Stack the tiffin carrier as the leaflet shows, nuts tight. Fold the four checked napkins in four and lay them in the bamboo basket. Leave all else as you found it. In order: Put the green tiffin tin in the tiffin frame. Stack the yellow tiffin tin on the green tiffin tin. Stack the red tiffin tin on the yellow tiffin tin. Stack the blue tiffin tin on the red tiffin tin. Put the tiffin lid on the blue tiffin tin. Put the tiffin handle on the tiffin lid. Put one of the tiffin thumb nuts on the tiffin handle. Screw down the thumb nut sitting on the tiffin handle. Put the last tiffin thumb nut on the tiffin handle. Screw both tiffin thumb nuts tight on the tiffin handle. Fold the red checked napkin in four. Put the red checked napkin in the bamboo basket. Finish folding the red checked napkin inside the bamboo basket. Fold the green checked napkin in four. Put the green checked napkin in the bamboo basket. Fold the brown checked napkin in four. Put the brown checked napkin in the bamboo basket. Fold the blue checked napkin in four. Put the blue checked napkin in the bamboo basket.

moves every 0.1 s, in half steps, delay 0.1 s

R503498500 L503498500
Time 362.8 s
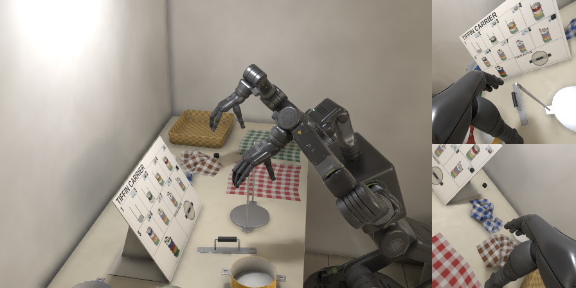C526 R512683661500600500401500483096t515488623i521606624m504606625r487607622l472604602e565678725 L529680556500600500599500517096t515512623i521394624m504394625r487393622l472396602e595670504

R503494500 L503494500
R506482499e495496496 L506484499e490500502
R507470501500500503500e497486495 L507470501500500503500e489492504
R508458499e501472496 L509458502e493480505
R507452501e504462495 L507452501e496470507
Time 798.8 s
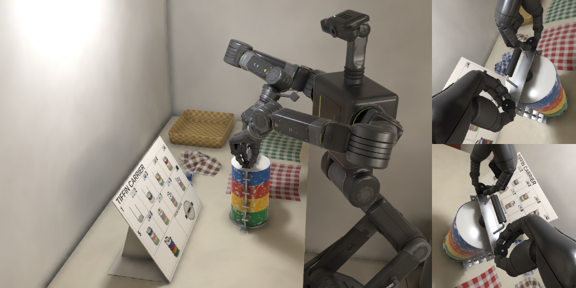C526 R534672606500600500413500451016t513530624i524559625m506563625r490543556l478542551e522618689 L524672567499600500556501417016t520469624i524437625m504440624r490457556l478458551e590619490

R500498500500556500500e498468439
R500498500499558502500t506522493m500489496
R500496503499558502500e508462439
R500498503502558501500t511522493m499488495e517448441
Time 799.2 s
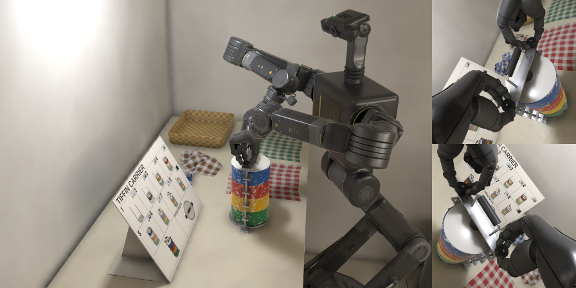C526 R534672605500600499401500485015t508531623i525558624m506564625r490543556l478542551e522612678 L524672567499600500556501417016t520469624i524436626m504440625r490457556l478458551e590619490

R500498503503560500500t514521493m499487495e528434440
R501498506502560501500e536430444
R501496506500560500500t518521493i498497499m499486494e536440449
R499498507500560500500t514523492i498496499m499484493
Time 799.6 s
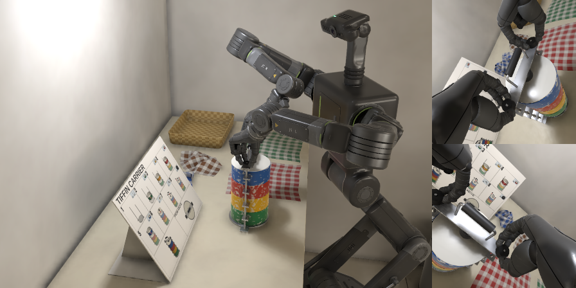C526 R534672605500600500402500522014t511532623i524556624m506565626r490543556l478542551e528600667 L524671567499600500555501417016t519468624i524436626m505439625r490457556l478458551e590619490

R501498508501560498500e520474457
R501498508501560498500e525470456
R501498506502560501500
R502498507502560501500t515524492m498483493e526474462
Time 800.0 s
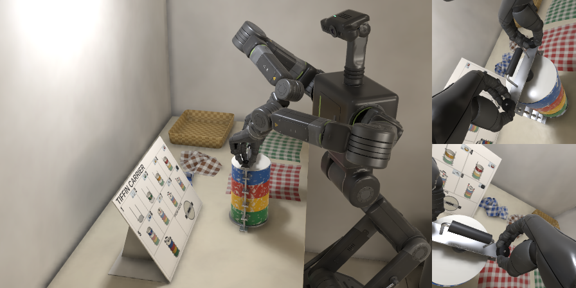C526 R534672605500600499418501557014t511531624i523555624m507565626r490543556l478542551e532595659 L524671567499600501555501417016t518468623i524435626m505438625r490457556l478458551e590619490

R502498507501560498500t507520493i499495498e528474466
R503498505500556500500t495511496m500494498
R502498501500546500500t495508497i499492498m501500502e520484475
R502498501500534500500e524480481
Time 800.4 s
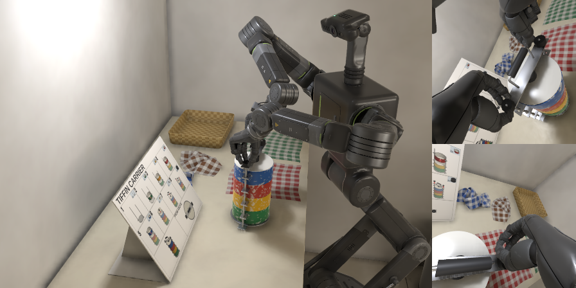C526 R534672606500600500445500584000t520546620i523556624m505550620r490543556l478542551e537591653 L524671567499600500555501417016t516468624i524436626m505438625r490457556l478458551e590619490

R502498501500520500500t498509496i498491497m500499500
R503498503t499510496i498490497m500497499
hold
Rt497492504i501500501m501508504r500497510l501497509
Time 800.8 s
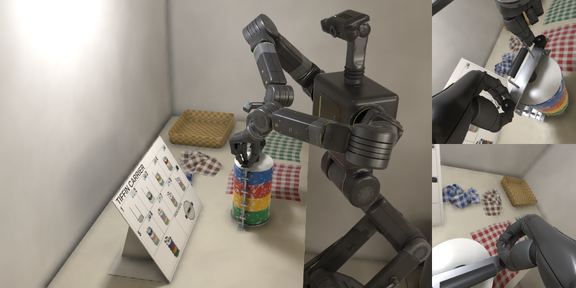C526 R534672606500600500456500590000t518546620i523555625m506550621r490543556l478542551e539589651 L524671567499600501555501417016t516468624i524436626m505438625r490457556l478458551e590619490

Rt497495504i500497500 L502498501500500500500
R502496501i500496501
R502492501t498500502 L502498501
R503488503t499503499i499496499m500497500
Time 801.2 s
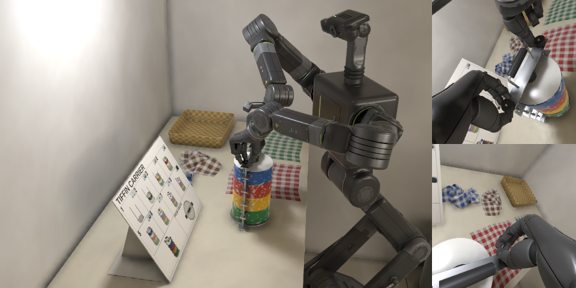C526 R533671606500600500456500590000t516542624i524554627m506557625r490540565l479538559e539589652 L524671567498600501555502417016t514468623i524436626m505437625r490457556l478458551e590619490

R503482503t501514494i498491496m499491497r500501498l500501498
R503480503t502522490i497489495m499487495r500500497l501500497
R500478503t503522490i497490495l501500497e516482503
R500478503t503521491r500500497l501501497e523478501
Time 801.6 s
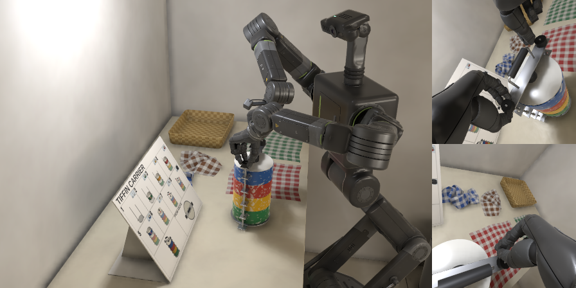C526 R534668606500600500455500590000t514544623i523548625m506551623r490540563l479539557e540587652 L524671567498600501555502417016t514468623i524437625m505437625r490457556l478458551e590619490

R502478501t504520491r500500497l501501497e526476500
R503482503t502511495i500496498m500498499e517484501 Lt494486495m501508497
R503486503t501502499i502501500m500502501r500501497l500500498
Rt501502499l500500498
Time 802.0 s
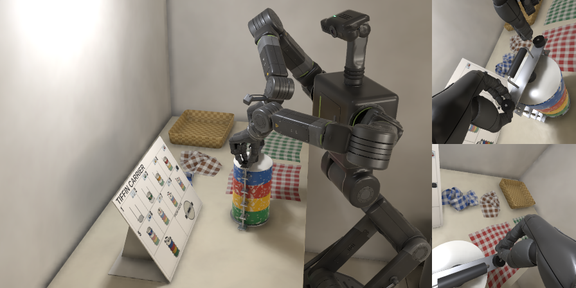C526 R534665606500600500455500590000t514543623i523548625m506551623r490540560l479540554e544584653 L524671567498600501555502417016t514468623i524437626m505437625r490457556l478458551e590619490

R502496501i501502500l500501499
Ri501502500r500501500l500501500
Rt500503499l500500501
Rr500500501
R502498504500498500500t500502499i502505502r500500501l500500501
R503498503500492500500t500495500i502508501m500506501r500500502l500500502
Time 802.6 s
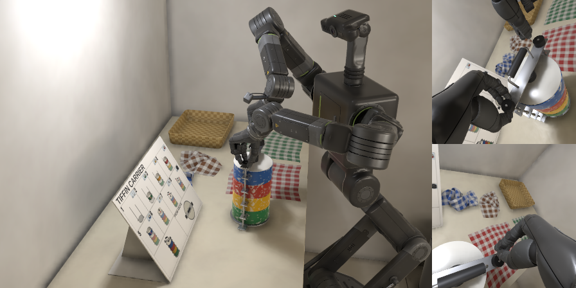C526 R534664606500600500455500590000t514542624i524548625m506553624r490542559l478540554e544584653 L524671567498600501555502417016t514468623i524437626m505437625r490457556l478458551e590619490

R506498502500482500500t500485501i502517502m500513502r500500503l501499504
R507498501500472500500t500481501i501516500m500516501r500500504l500500503 Lt495486495i498513495
R507498504499464502500i500516500l500500503
R507500504499462502500i499510499r500500502l500500502
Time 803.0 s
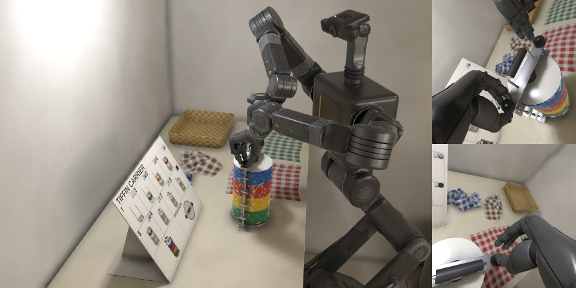C526 R534664606500600500444500583022t514528624i526563627m506566626r490541563l478540557e544583655 L524671567498600501555502417016t514468624i524437625m505438625r490457556l478458551e590619490

R509500502500462500500t501497500i499505499r500500502
R509500502500462500500i499501499
R509498502500462500500t501500500i499500499r500499501l501500501
R509498502500462500500r500499501
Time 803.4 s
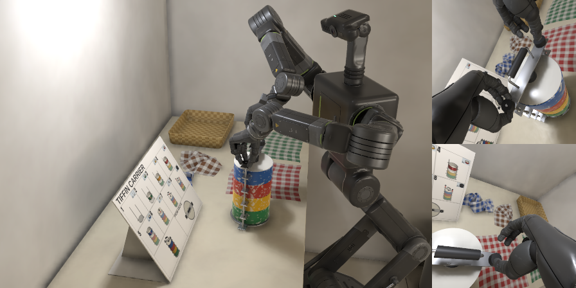C526 R536664606500600500424500565032t515523624i524570626m506570625r490541565l478539559e544583659 L524671567498600501555502417016t514469624i525437625m505438625r490457556l478458551e590619490

R509498502500462500500
R509500502500462500500 Lt496485495
R509500502500462500500
R509500502500462500500
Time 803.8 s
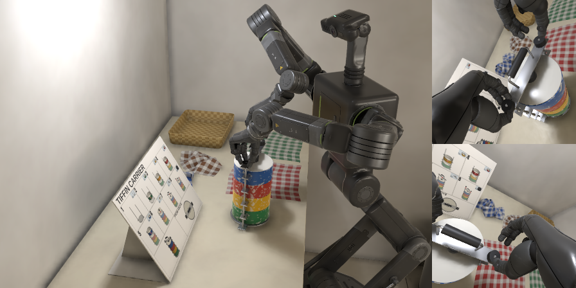C526 R537664606500600500410500543031t515523624i524570625m506570625r490540566l479539560e542583664 L524671567498600501555502417016t514469624i525437625m505438625r490457556l478458551e590619490

R509500502498462499500e497500532
R509500502498462499500
R507498504500462500500
R509498502499462502500
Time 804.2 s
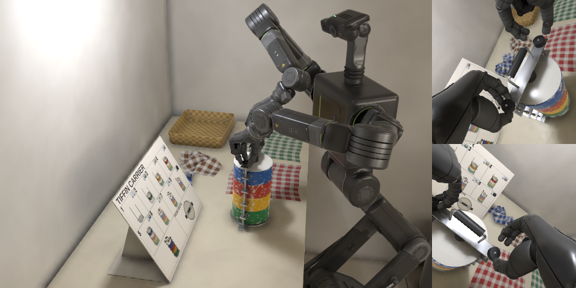C526 R538665606500600500402500518031t515523624i524570625m506570625r490540566l479539560e541584670 L524671567498600501555502417016t514469624i525437625m505438625r490457556l478458551e590619490

R507498501499464502500
R507500501500472500500
R504500501500480500500
Lt497485495i497513495
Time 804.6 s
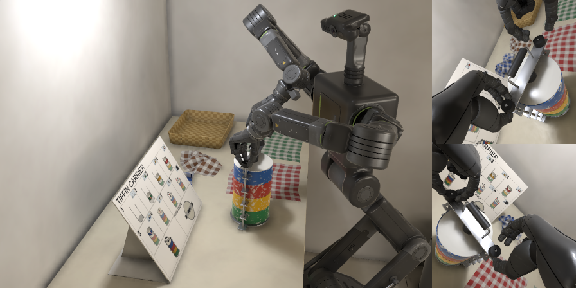C526 R539665606500600500400500496031t515523624i524570625m506570625r490540566l479539560e540586675 L524671568498600501555502417016t514469624i525437625m505438625r490457556l478458551e590619490

hold
hold
hold
hold
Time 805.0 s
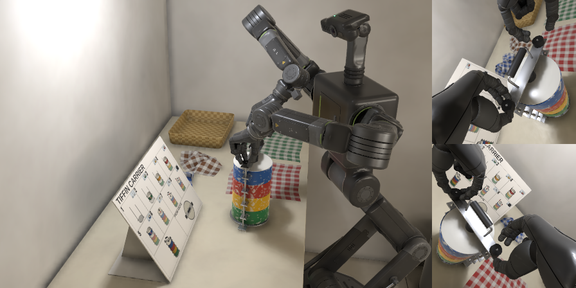C526 R539665606500600500400500494031t515523624i524570625m506570625r490540566l479539560e540586675 L524671567498600501555502417016t515469624i524437625m505438625r490457556l478458551e590619490

R499500502
R496504502
R492510504
R492514504
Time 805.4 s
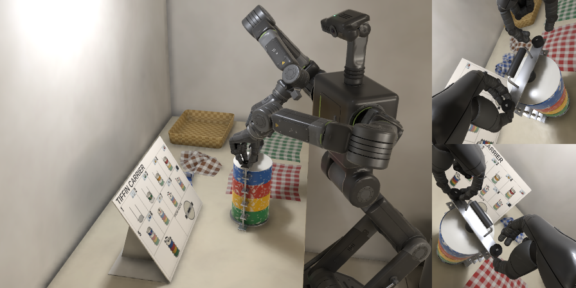C526 R539666606500600500400500494031t515523624i524570625m506570625r490540566l479539560e539586675 L524671567498600501555502417016t515469624i524437625m505438625r490457556l478458551e590619490

R493516502
R496514502
R499516502
R502516501
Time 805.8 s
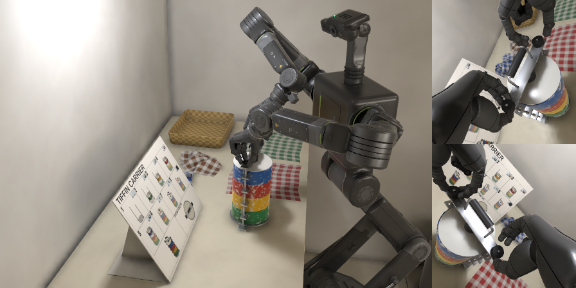C526 R537669606500600500400500494031t515523624i524570625m506570625r490540566l479539560e537588675 L524671567498600501555502417016t515469624i524437625m505438625r490457556l478458551e590619490

R503514503
R502508501
R502504501
hold
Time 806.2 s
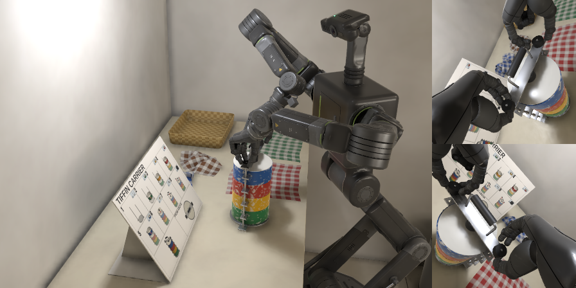C526 R537672606500600500400500494031t515523624i524570625m506570625r490540566l479539560e536589673 L524671567498600501555502417016t515469624i524437625m505438625r490457556l478458551e590619490

hold
hold
Rt500505500i500496500m500495500
hold
Ri500496500m500495500
